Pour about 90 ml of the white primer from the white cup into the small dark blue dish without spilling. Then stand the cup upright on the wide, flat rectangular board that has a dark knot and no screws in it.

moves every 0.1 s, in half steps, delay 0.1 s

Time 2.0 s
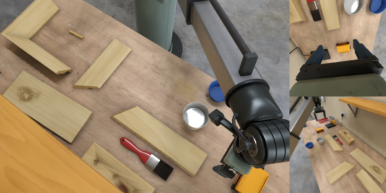C571 R549652262500600500558500581094e545604285

hold
R500502504499498502500
R501504509499494504500
R503510520495488507500
R505514532494482510500
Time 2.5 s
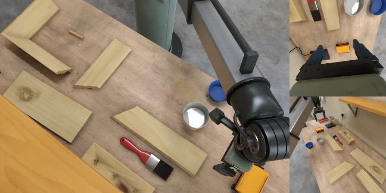C571 R549653263498600499556502583094e546604286

R509520542492476514500
R510522547493474519500
R511524549492472520500
R509524549492470520500
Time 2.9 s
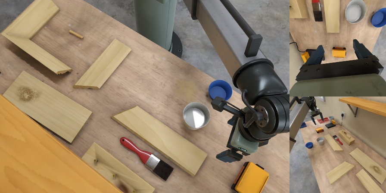C571 R550657272488599492540512591094e552609298

R509524549494470521500
R508522546496472520500
R510522547496472520500
R508524546498472521500
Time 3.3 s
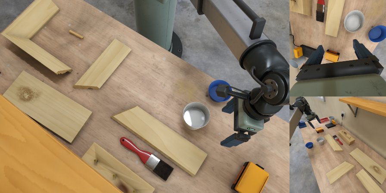C571 R552662282476596484517520596094e560615312

R508526546498472521500
R507526542498470521500
R505524543499472523500
R507526542501472524500
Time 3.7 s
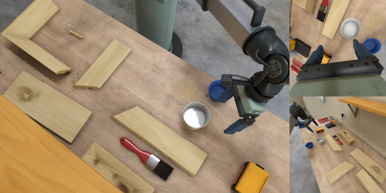C571 R553668292465591476493522597094e566623326

R507526542502472522500
R506528541502474522500
R504530540502474522500
R503534537504474523500
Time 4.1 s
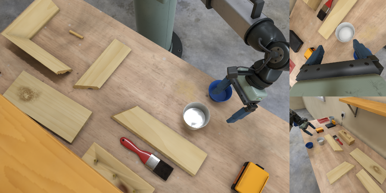C571 R555673300456584470470518594094e572631339

R503536537504472523500
R501538535504472523500
R500540534504476523500
R499540530504478523500
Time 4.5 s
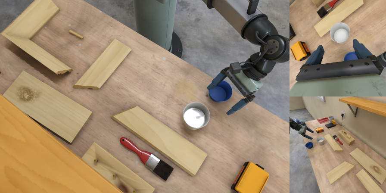C571 R555681308449577462450509586094e575642351

R498534521504482517500
R499524513505488510500
R500512506502494505500
hold
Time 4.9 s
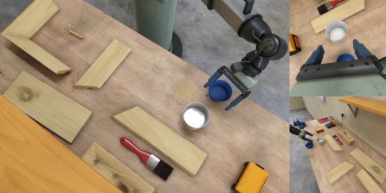C571 R555687312445572458440500580094e576651358

hold
R500502500
R497508497
R490516492
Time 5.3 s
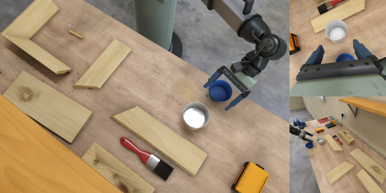C571 R555688312445572458439500579094e577652359

R481528484
R472540478
R466552472
R460558469
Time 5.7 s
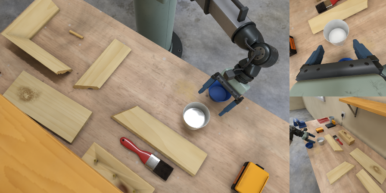C571 R550695308445572458439500580094e573657356

R460556469
R463550473
R468540477
R473534481
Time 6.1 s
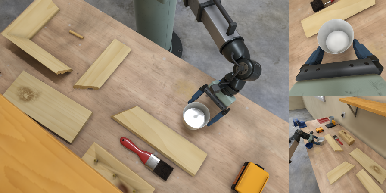C571 R542706302445572458439500580094e567667350

R480524486
R489516489
R493510495
hold
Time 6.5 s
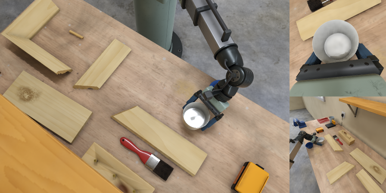C571 R538711299445572458439500580094e563671347

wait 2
R500498500500500500492
hold
R500500500
hold
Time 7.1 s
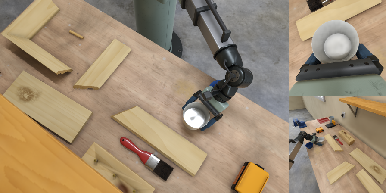C571 R538711299445572458439500579094e562672347

hold
hold
R500500500500500500492
hold
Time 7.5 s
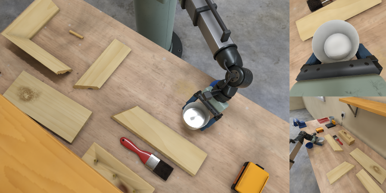C571 R538711299445572458439500579092e562672347

hold
R500492500
R500480500
R500462500
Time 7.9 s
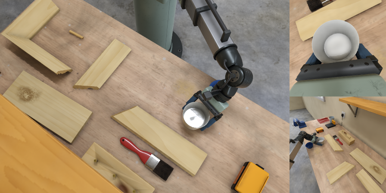C571 R538711299445572458439500579092e562671347

R500448500
R500436500
R500438500
R500452500
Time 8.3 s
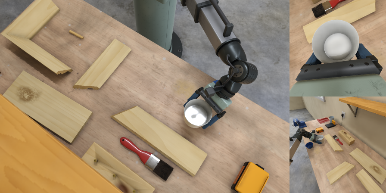C571 R538701299445572458439500579092e562663347

R500474500
R500486500
hold
hold
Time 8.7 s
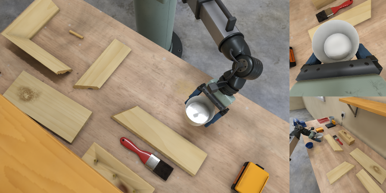C571 R538694299445572458439500579092e563657347

hold
R507498505
R515494510500502500500
R530490522500504500500
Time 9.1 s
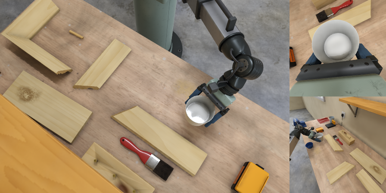C571 R539693300445572458439500579092e563656347

R545486533501506498500
R562486546502510494500
R573488554506510491500
R582494560510510487500
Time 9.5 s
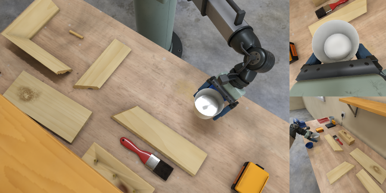C571 R548691306444573461443500582092e571654352

R585498563512512481500
R578506558514512475500
R569510553515510472500
R560510545516508470500
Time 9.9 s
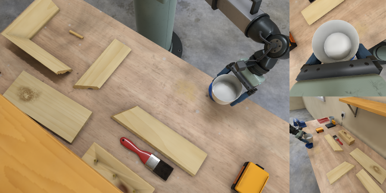C571 R565691319452583471450501587092e582649358

R553510540516508470500
R551510539516508470500
R548510536515506474500
R541508531512506475500
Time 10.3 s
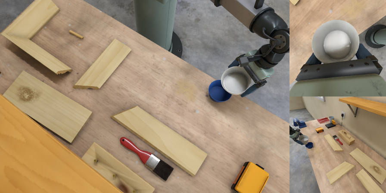C571 R576693328469594484455501589092e583645359

R534506524510506480500
R521504517508504486500
R513502510
R507500505501500496500
